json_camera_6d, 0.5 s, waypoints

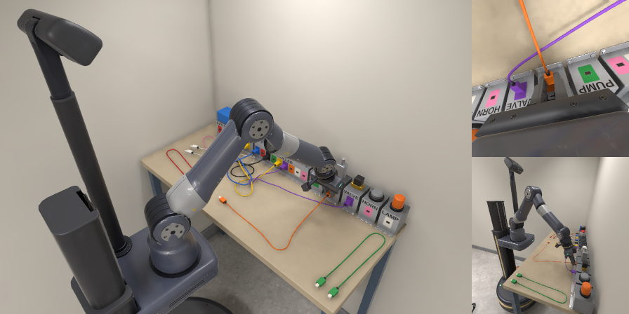R 354 132 1283, 32 55 77, -69 -42 59, 17. Base. Camera 939, -3 -80 -60
{"arm": {"position": [0.354, 0.132, 1.283], "rotation": [-0.645, 0.723, -0.248, -0.694, -0.417, 0.588], "gripper": 0.017}, "base": [0.000, 0.000, 0.000]}

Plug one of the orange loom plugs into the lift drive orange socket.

{"arm": {"position": [0.356, 0.131, 1.286], "rotation": [-0.640, 0.730, -0.238, -0.693, -0.416, 0.589], "gripper": 0.000}, "base": [0.000, 0.000, 0.000]}
